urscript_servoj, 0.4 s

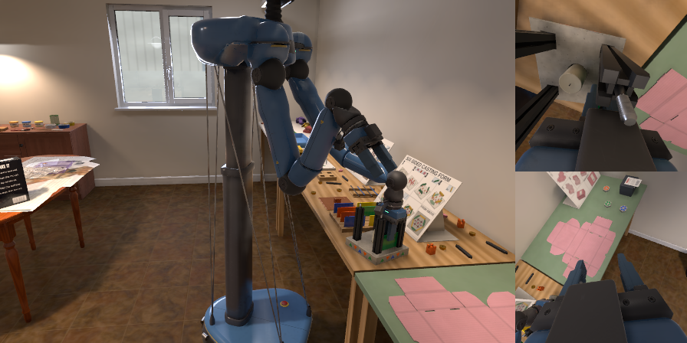R joints 30 15 142 0 -112 0, 463 -436 1257, 61 -35 -71, -50 -87 0, 60. L joints -34 34 47 0 -81 79, 528 -91 892, 0 0 -100, 71 -71 0, 14. Torso joints 815. Base. Camera 413 -1328 1523, -30 90 -31, 95 32 1
servoj([0.5238, 0.2545, 2.4870, 0.0024, -1.9598, 0.0035]) # right
rq_move(92) # right
servoj([-0.5983, 0.5972, 0.8192, 0.0025, -1.4152, 1.3857]) # left
rq_move(217) # left
set_torso([0.815])
set_base([0.000, 0.000, 0.0000])

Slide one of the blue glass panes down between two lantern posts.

servoj([-0.5981, 0.5966, 0.8213, 0.0030, -1.4159, 1.3852]) # left
rq_move(184) # left
set_base([0.000, 0.000, 0.0001])
